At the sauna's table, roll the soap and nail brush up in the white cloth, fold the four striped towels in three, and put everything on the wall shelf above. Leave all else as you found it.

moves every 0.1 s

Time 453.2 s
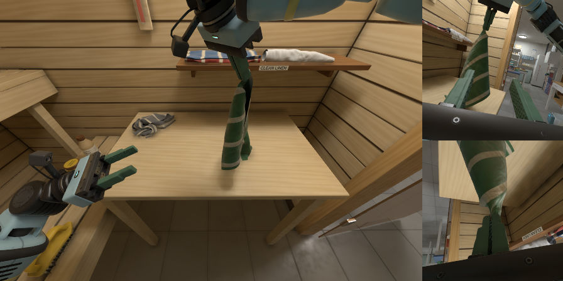C542 R516534336548582531446499584002e556500282 L451568302591473531533500405055e372606219 E500542

R498520473494508510500 L494518477500500499500
R497519472493508511500 L494520477501499499500
R497517471493508511500 L494522478501499498500
R496514472494508512500 L495524480
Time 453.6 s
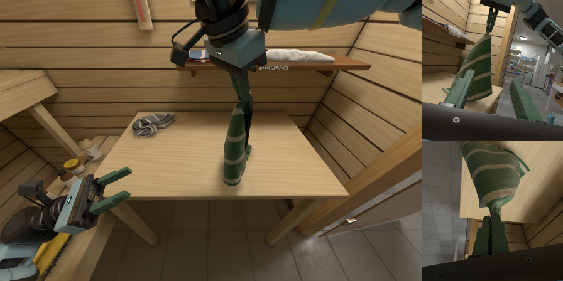C542 R515542323536591518456499590002e564502283 L448577292590471532534500406055e376609204 E500542

R495513473494508511500 L496525483500500499500
R494512475494508511500 L497527487500499499500
R493509478496507510500 L498528490
R491507479497506510500 L498530492501500499500
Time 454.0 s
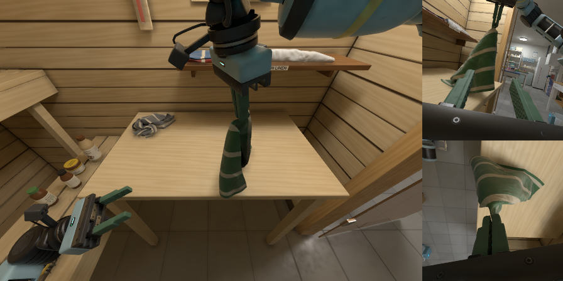C542 R512547313523597509467499594002e571504283 L447589287589469533535500406055e382612194 E500542

R488506480497505510500 L498531492
R486506481496505509500e507501499 L499532493500500499500
R485505482496505509500 L499532494500499499500
R483505484497506510500 L499531495
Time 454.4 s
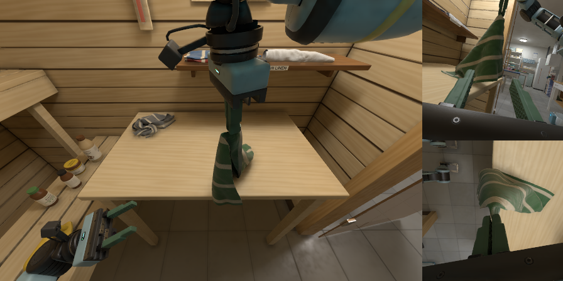C542 R506549305509600503474500597002e575505283 L447603284588467534536500407055e388615189 E500542

R483507486497506510500e504510505 L500529497
R482509488497505509500e503513507 L500528499500500500500
R481511490498504509500 L500527500
R480513491499504509500 L500525501500499499500
